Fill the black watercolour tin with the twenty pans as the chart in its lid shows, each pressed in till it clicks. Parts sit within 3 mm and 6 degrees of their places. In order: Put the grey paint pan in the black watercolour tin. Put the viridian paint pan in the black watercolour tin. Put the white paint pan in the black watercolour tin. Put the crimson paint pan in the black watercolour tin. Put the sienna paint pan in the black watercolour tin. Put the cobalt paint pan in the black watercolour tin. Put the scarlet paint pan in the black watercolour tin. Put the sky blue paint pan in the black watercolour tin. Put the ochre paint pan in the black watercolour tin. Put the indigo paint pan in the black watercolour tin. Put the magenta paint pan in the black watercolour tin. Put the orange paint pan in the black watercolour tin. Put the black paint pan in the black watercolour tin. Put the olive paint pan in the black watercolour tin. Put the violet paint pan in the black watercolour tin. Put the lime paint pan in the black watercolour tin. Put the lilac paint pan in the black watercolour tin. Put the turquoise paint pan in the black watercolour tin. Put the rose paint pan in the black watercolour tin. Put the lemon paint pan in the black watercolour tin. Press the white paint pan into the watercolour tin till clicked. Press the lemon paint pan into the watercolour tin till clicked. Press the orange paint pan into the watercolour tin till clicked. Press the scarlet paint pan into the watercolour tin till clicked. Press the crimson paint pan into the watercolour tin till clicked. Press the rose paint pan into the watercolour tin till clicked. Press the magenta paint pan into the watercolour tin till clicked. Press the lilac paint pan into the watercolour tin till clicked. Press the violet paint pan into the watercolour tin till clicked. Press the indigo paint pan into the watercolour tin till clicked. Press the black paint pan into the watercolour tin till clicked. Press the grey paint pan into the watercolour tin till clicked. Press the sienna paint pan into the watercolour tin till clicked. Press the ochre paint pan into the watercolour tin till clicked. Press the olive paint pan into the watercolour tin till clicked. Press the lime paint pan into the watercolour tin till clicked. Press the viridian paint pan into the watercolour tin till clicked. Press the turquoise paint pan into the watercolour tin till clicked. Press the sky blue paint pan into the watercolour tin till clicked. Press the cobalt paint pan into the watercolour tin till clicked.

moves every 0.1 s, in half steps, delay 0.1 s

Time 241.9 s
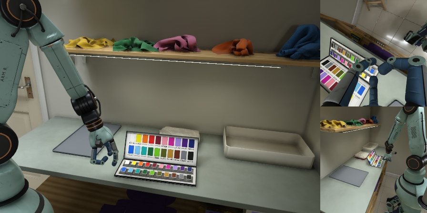C521 R456633439539591489413541527009t500500647i516509608m483509609e400500424

hold
hold
hold
hold
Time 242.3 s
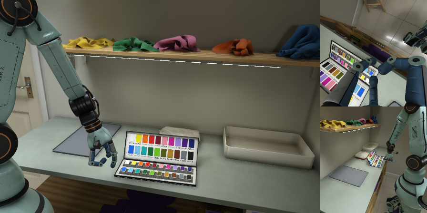C521 R456633437539591488413541527010t500500647i516509608m483509609e399499422

Rt500488504i503502511m497502511
Rt500462509i517510531m483510531
Rt500436504i540523537m460523537
Rt500438498i549528526m452528526
Rt500454491i536521510m465521509
